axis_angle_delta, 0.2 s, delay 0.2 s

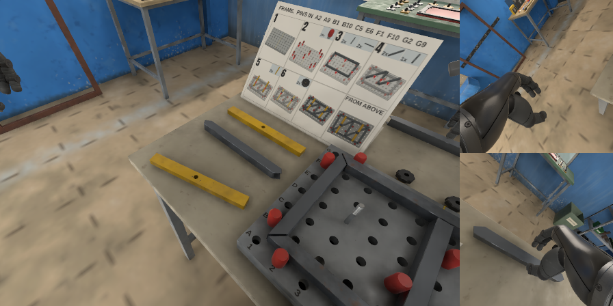R 568 -590 60, 0 -1 -100, 70 -71 0, 37, tips 15 21 124, 24 73 125, 7 73 125, -10 40 66, -22 39 59. L 463 389 234, 0 0 -100, -96 -29 0, 40, tips 15 -19 125, 24 -74 125, 6 -74 126, -10 -40 66, -22 -39 59. Base. Head 0 41. Camera 140 -1 441, 67 0 -74, 0 -100 0

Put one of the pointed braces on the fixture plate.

right position: 0.0 0.1 -3.9; rotation: 0.72 -0.03 0.69 0.8; gripper: 2.3; thumb: 0.0 0.6 0.0; index: 0.0 -0.6 0.0; middle: 0.0 -1.1 0.0; ring: 0.0 0.0 0.0; little: 0.0 0.0 0.0
left position: 0.0 0.0 0.0; gripper: 4.0; thumb: 0.0 0.0 0.0; index: 0.0 0.0 0.0; middle: 0.0 0.0 0.0; ring: 0.0 0.0 0.0; little: 0.0 0.0 0.0
base: 0.0 0.0 0.0
head: 0.1 0.0
